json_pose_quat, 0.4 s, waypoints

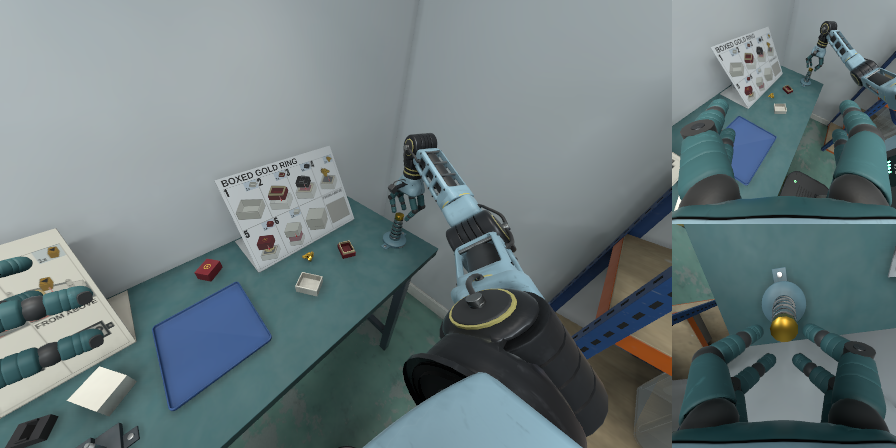R 418 -642 123, 0 0 -100, 99 -15 0, 40, tips 18 -29 130, 19 27 130, -19 17 129, -19 -17 129. L 368 56 391, 32 -86 -40, -89 -41 17, 112, tips 19 66 131, 19 -66 131, -19 -66 131, -19 66 131. Base. Camera 117 -59 563, 58 -52 -63, -67 -74 0
{"right": {"position": [0.418, -0.642, 0.123], "rotation": [0.002, 0.757, 0.653, 0.001], "gripper": 0.040, "thumb": [0.018, -0.029, 0.130], "index": [0.019, 0.027, 0.130], "middle": [-0.019, 0.017, 0.129], "ring": [-0.019, -0.017, 0.129]}, "left": {"position": [0.368, 0.056, 0.391], "rotation": [0.356, 0.728, -0.409, 0.419], "gripper": 0.112, "thumb": [0.019, 0.066, 0.131], "index": [0.019, -0.066, 0.131], "middle": [-0.019, -0.066, 0.131], "ring": [-0.019, 0.066, 0.131]}, "base": [0.000, 0.000, 0.000]}

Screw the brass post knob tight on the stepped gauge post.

{"right": {"position": [0.416, -0.660, 0.166], "rotation": [0.047, 0.753, 0.656, -0.002], "gripper": 0.042, "thumb": [0.019, -0.029, 0.131], "index": [0.019, 0.030, 0.131], "middle": [-0.019, 0.028, 0.131], "ring": [-0.019, -0.029, 0.131]}, "left": {"rotation": [0.356, 0.728, -0.409, 0.420]}}
